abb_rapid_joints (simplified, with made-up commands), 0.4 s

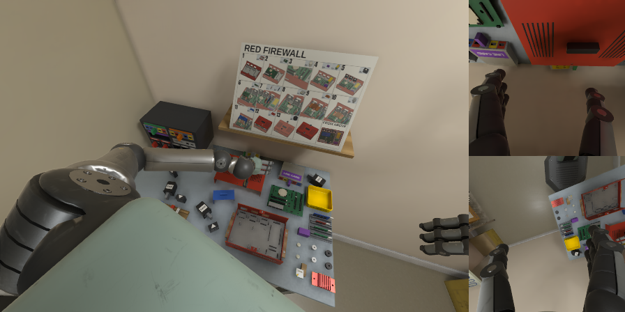R joints 153 53 -126 131 -81 37 70, 384 -271 1329, 0 0 -100, 0 100 0, 126, tips 0 -75 145, 23 74 147, 0 74 147, -23 74 147. L joints 32 52 -63 113 -15 -66 3, 587 240 1013, 71 11 -70, -16 99 0, 126, tips 0 76 145, 23 -74 147, 0 -74 146, -23 -74 146. Torso joints 930. Base. Camera 119 43 1653, 53 36 -76, 56 -83 0
T_ROB_R: MoveAbsJ [152.6,52.9,-125.7,131.5,-81.1,37.1,69.9], v10, fine, tool0;
T_ROB_R: g_MoveTo 126.1;
T_ROB_R: Set_thumb [0.0,-75.3,145.1];
T_ROB_R: Set_index [23.0,73.6,146.7];
T_ROB_R: Set_middle [0.0,73.6,146.7];
T_ROB_R: Set_ring [-23.0,73.6,146.7];
T_ROB_L: MoveAbsJ [32.0,52.0,-62.5,113.0,-15.3,-65.6,3.0], v10, fine, tool0;
T_ROB_L: g_MoveTo 126.1;
T_ROB_L: Set_thumb [0.0,75.6,145.0];
T_ROB_L: Set_index [23.0,-74.0,146.9];
T_ROB_L: Set_middle [0.0,-74.3,146.5];
T_ROB_L: Set_ring [-23.0,-73.8,146.3];
Set_torso [930.5];
Set_base [0.0,0.0,0.0];

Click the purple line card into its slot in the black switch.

T_ROB_R: MoveAbsJ [152.6,53.0,-125.7,131.5,-81.1,37.1,69.9], v10, fine, tool0;
T_ROB_L: MoveAbsJ [43.3,38.2,-80.8,97.5,6.3,-65.3,-6.5], v300, fine, tool0;
T_ROB_L: Set_thumb [0.0,75.3,145.0];
T_ROB_L: Set_index [23.0,-73.2,146.9];
T_ROB_L: Set_middle [0.0,-73.4,146.5];
T_ROB_L: Set_ring [-23.0,-73.7,146.3];
Set_base [0.1,0.1,0.0];
